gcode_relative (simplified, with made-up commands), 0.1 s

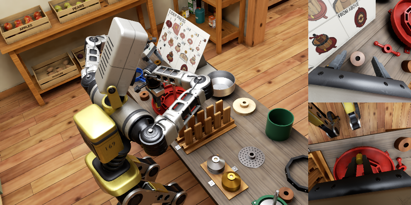R 294 115 96, 0 0 -100, 8 100 0, 18. L 520 397 74, 25 -52 -82, -90 -43 0, 76. Base. Camera -253 -817 1139, 36 63 -69, 78 -61 -16

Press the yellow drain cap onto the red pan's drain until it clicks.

T1 G91 G1 X1.8 Y1.0 Z-6.0 A0.0 B0.0 C0.0 S0.0
